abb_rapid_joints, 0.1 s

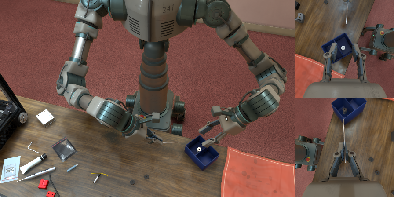R joints 56 13 -48 93 -105 85 -40, 483 84 78, -12 64 -76, 99 17 -1, 2. L joints 27 50 -9 117 -94 89 -41, 450 245 96, 15 -61 -78, -97 -23 -1, 40. Torso joints 252. Base. Camera 890 121 793, -64 -11 -76, -16 99 -1
T_ROB_R: MoveAbsJ [55.9,12.7,-47.7,93.1,-105.4,85.0,-40.0], vmax, fine, tool0;
T_ROB_R: g_MoveTo 2.2;
T_ROB_L: MoveAbsJ [26.7,49.9,-8.9,116.8,-93.5,89.0,-40.9], vmax, fine, tool0;
T_ROB_L: g_MoveTo 40.1;
Set_torso [252.4];
Set_base [0.0,0.0,0.0];

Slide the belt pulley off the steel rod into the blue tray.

T_ROB_R: MoveAbsJ [54.2,18.8,-45.3,97.3,-104.0,86.1,-38.9], vmax, fine, tool0;
T_ROB_R: g_MoveTo 0.0;
T_ROB_L: MoveAbsJ [28.2,51.6,-6.5,117.1,-90.2,91.5,-40.1], vmax, fine, tool0;
